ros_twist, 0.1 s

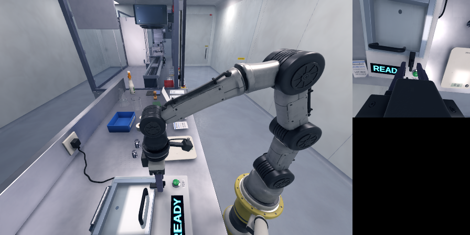R 258 294 125, 0 0 -100, 72 -69 0, 30. Camera 60 434 527, 57 -62 -54, -74 -68 0

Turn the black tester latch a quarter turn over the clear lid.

twist: {linear: {x: -0.001, y: -0.001, z: 0.160}, angular: {x: 0.00, y: 0.00, z: 0.00}}
gripper: {position: 0.030}
